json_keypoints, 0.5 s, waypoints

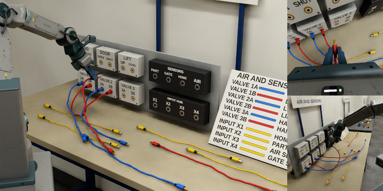R 534 -334 185, 19 -48 -86, -93 -37 0, 14. Base. Camera -1398 -140 847, 91 -19 -36, -21 -98 -1
{"arm": {"points": [510.7, -277.5, 287.8, 549.1, -328.2, 184.7, 518.1, -340.7, 184.7]}, "base": [0.0, 0.0, 0.000]}

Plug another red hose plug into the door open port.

{"arm": {"points": [591.7, -273.8, 315.4, 636.7, -317.0, 212.4, 620.5, -329.4, 212.5]}}
